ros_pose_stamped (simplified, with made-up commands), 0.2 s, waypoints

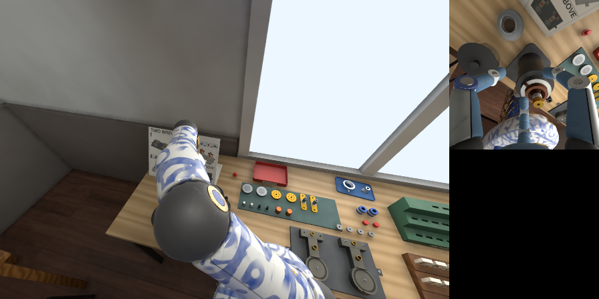R 372 377 274, 1 0 -100, 24 -97 0, 69, tips 0 -43 146, 37 22 146, -37 21 146. Base. Camera 19 170 845, 68 16 -71, 23 -97 0
pose: {position: {x: 0.3717, y: 0.3768, z: 0.2736}, orientation: {x: -0.993, y: -0.121, z: -0.005, w: 0.002}}
gripper: {position: 0.0694}
thumb: {thumb_x: 0.0000, thumb_y: -0.0429, thumb_z: 0.1462}
index: {index_x: 0.0367, index_y: 0.0216, index_z: 0.1463}
middle: {middle_x: -0.0369, middle_y: 0.0215, middle_z: 0.1462}
base: {forward: 0.0000, left: 0.0000, turn_left: 0.000}

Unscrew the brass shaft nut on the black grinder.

pose: {position: {x: 0.3576, y: 0.3329, z: 0.2898}, orientation: {x: -0.999, y: 0.051, z: -0.001, w: -0.004}}
gripper: {position: 0.0705}
thumb: {thumb_x: 0.0000, thumb_y: -0.0428, thumb_z: 0.1462}
index: {index_x: 0.0374, index_y: 0.0220, index_z: 0.1463}
middle: {middle_x: -0.0367, middle_y: 0.0219, middle_z: 0.1462}
base: {forward: 0.0001, left: 0.0000, turn_left: 0.000}
